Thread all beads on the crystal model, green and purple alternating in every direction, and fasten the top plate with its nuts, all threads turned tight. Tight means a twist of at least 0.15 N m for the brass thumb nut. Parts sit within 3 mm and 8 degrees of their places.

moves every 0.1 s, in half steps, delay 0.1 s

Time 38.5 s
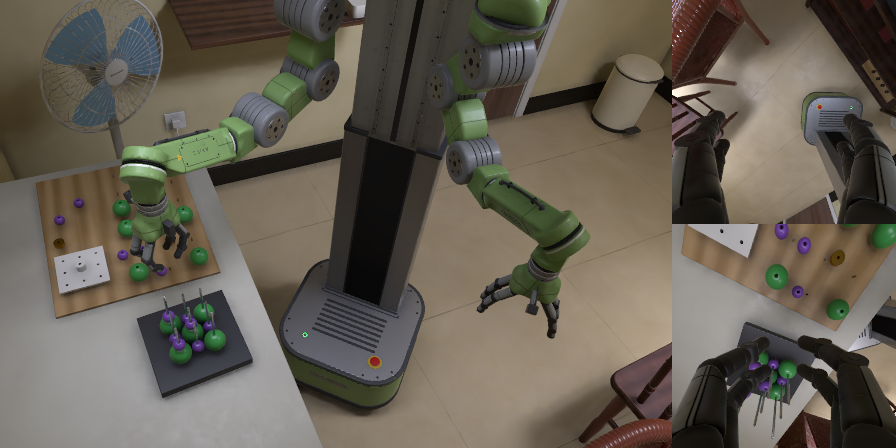C548 R428752449500600499558501581030t518477647i518523647m482523646r482477646e476702507 L617751421500600500407500537126t518574647i518426647m482426647r482574647e594709491

R488562557500436500500
R488564552500438500500
R488564548500444500500
R492554536500462500500
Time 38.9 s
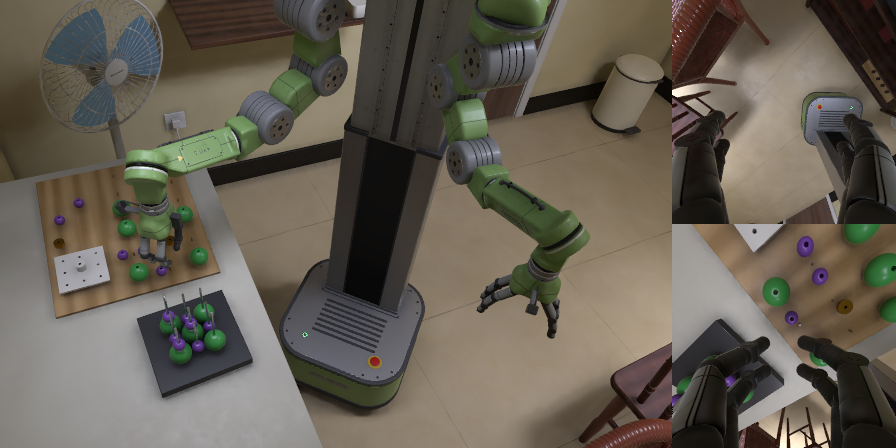C548 R424765461501600500515500599030t518477647i518523647m482523646r482477646e479707515 L617752421500600500407500537126t518574647i518426647m482426647r482574647e594709491

R497540523499482502500
R499522511499494502500
R500506504
hold
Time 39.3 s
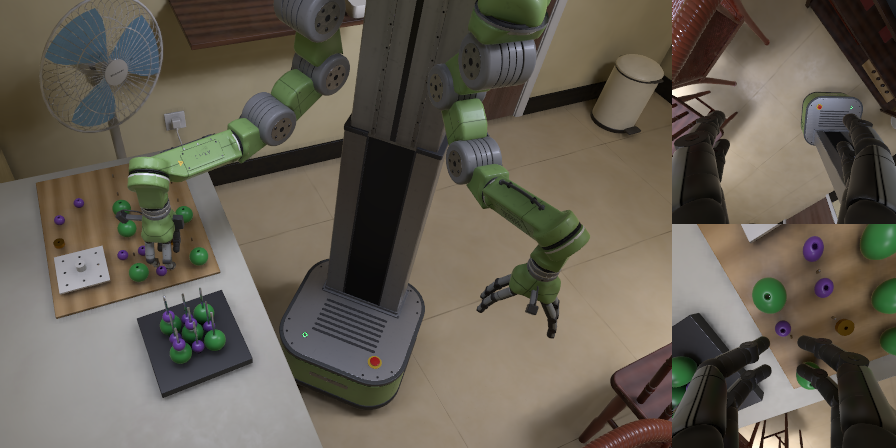C548 R423773465500600499502501600030t518477647i518523647m482523646r482477646e480710518 L617751421500600500407500538126t518574647i518426647m482426647r482574647e594709491

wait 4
R502500501
hold
hold
R500498500
hold
R502506501
R502522501
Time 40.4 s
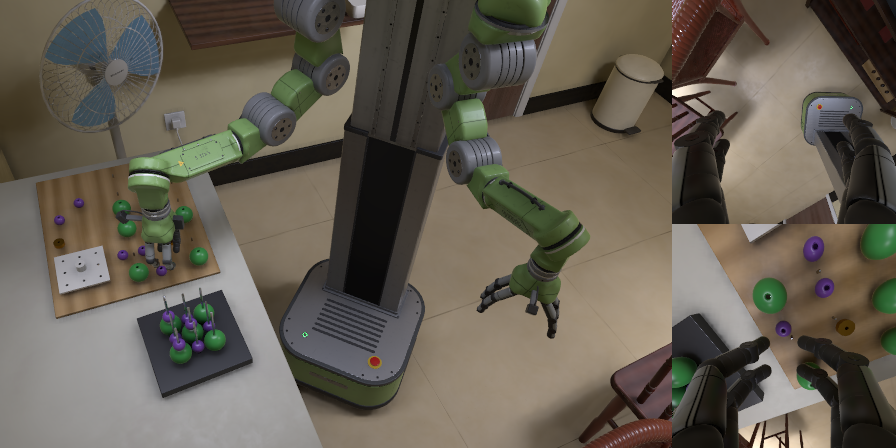C548 R423773465500600500502500600030t518477647i518523647m482523646r482477646e480710518 L617752421500600500407500538126t518574647i518426647m482426647r482574647e594709491

R500536500
R500546500
R502546501
R502536501
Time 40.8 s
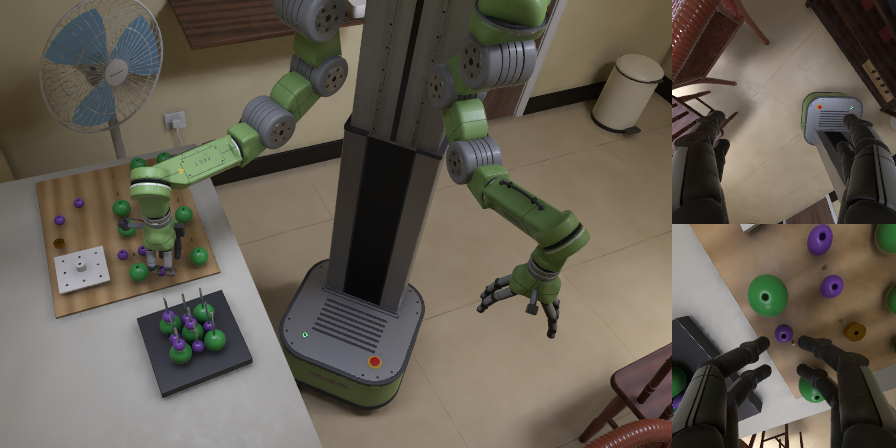C548 R423780465501600500502500600030t518477647i518523647m482523646r482477646e479712518 L617752421500600500407500538126t518574647i518426647m482426647r482574647e594709491

R501524503t500505500i500494500m500495500r500505500
R501514503r500509500
R501506503t500505500i500494499r500504500
Rt500500499i500499499m500495500r500504500
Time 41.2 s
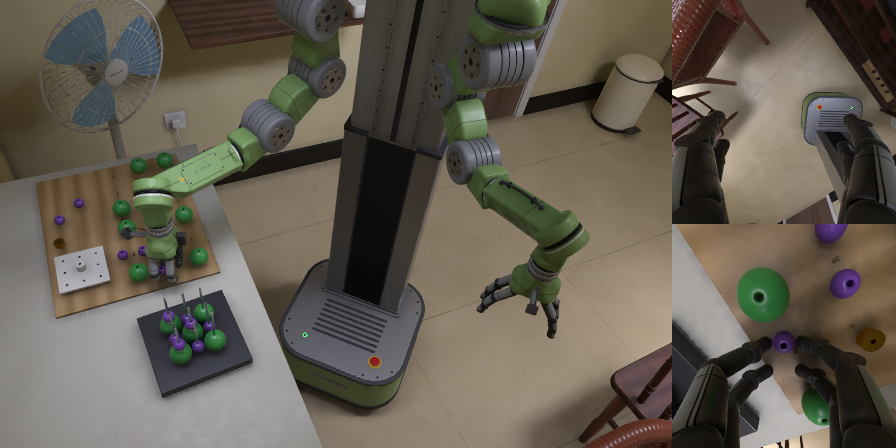C548 R423786465500600500502500600024t518480647i518520647m482519646r482480646e479714517 L617751421500600500407500538126t518574647i518426647m482426647r482574647e594709491

R500500500t500502499i500496498m500498499
Rt500506498i500491497m500494498r500507498
Rt500508498i500489497m500493497r500508497
hold
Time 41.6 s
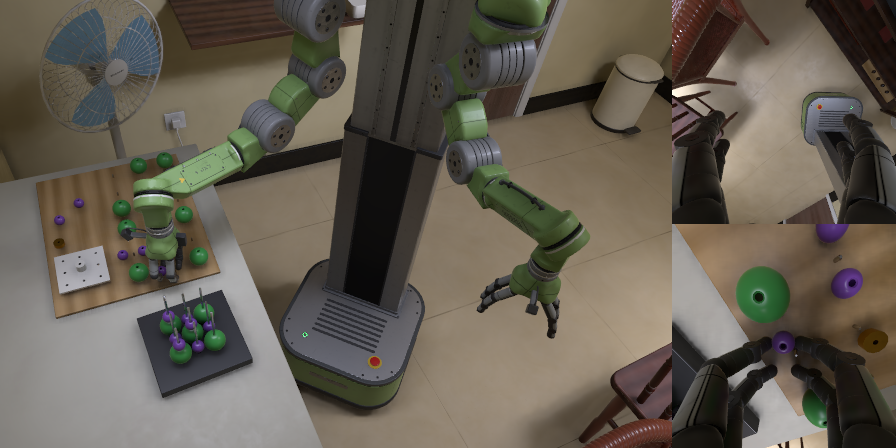C548 R423787465500600500502500600022t518481646i518519646m482515646r482485646e479714517 L617752421500600500407500538126t518574647i518426647m482426647r482574647e594709491

hold
R501484503
R501466503
R502444501
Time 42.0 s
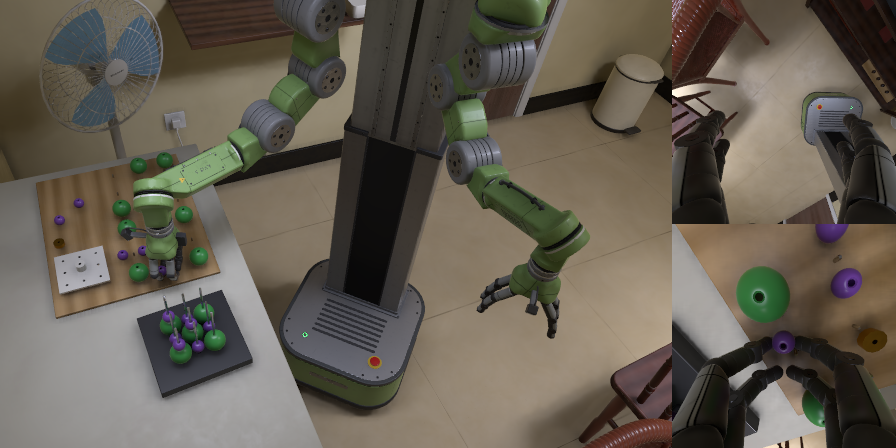C548 R423786465500600500502500600021t518481646i518518647m482509643r482491644e479714518 L617752421500600500407500538126t518574647i518426647m482426647r482574647e594709491

R505424496502502501500
R514408482503506499500
R526400468501510498500
R536402453501512498500
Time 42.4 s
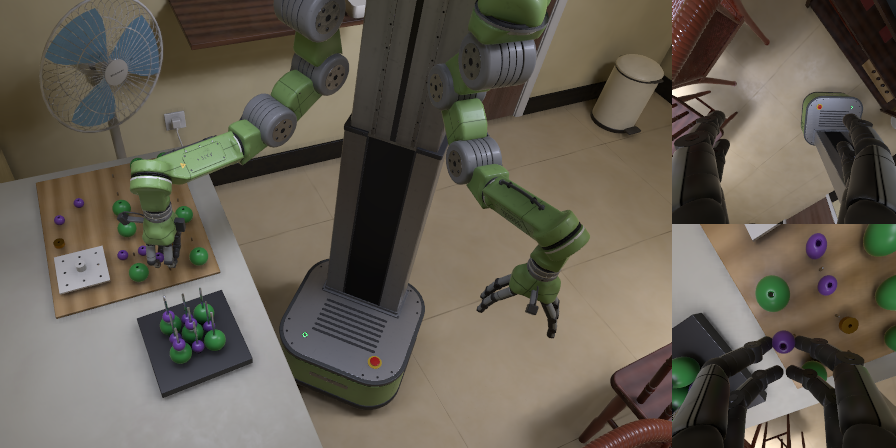C548 R425770463500600500504500600021t518481647i518518647m482509643r482491643e480710517 L617751421500600500407500537126t518574647i518426647m482426647r482574647e594709491

R545412440501514498500
R554428429501514498500
R560444421501514498500
R566468415500514500500
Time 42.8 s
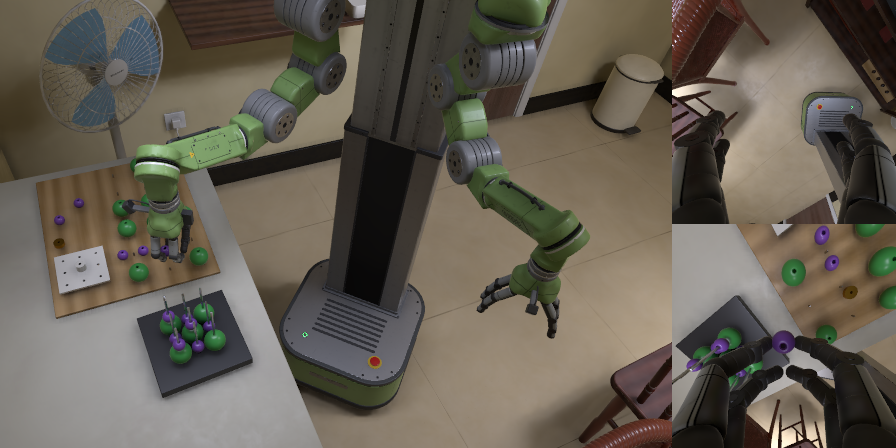C548 R434752451500600500514500599021t518481647i518518647m482509643r482491643e480703511 L617752421500600500407500538126t518574647i518426647m482426647r482574647e594709491

R567488411500514500500
R568498410498514499500
R567500411498514499500
R563502420498512499500
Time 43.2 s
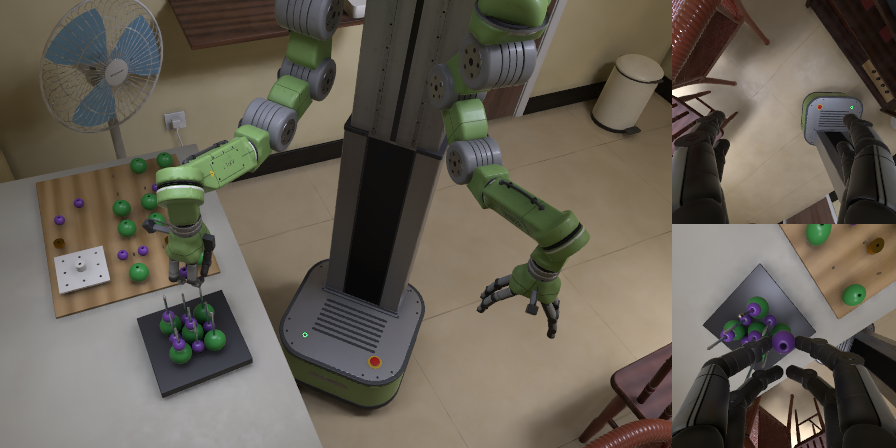C548 R448748432500600501524499597021t518481647i518518647m482509643r482491643e482700499 L617752421500600500407500538126t518574647i518426647m482426647r482574647e594709491

R555502430498510499500
R542500447
R527500467
R512500486
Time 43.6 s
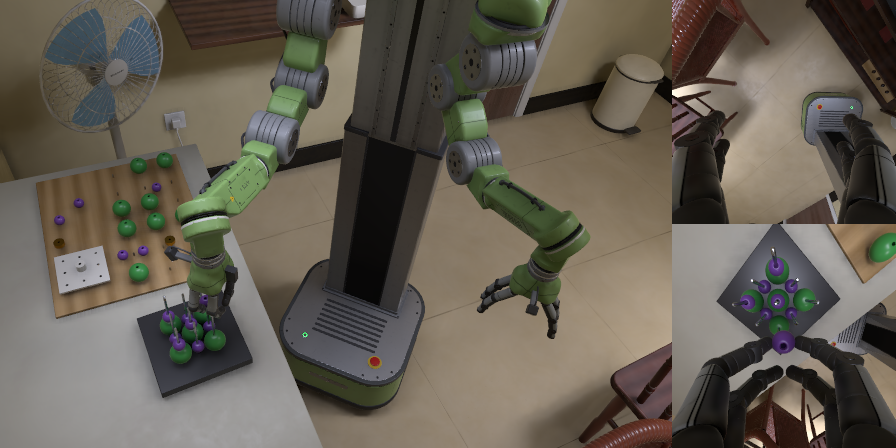C548 R461748416500600501531499595021t518481647i518518647m482509643r482491643e484698488 L617752420500600500407500538126t518574647i518426647m482426647r482574647e594709491

hold
hold
R499498502498502499500
hold
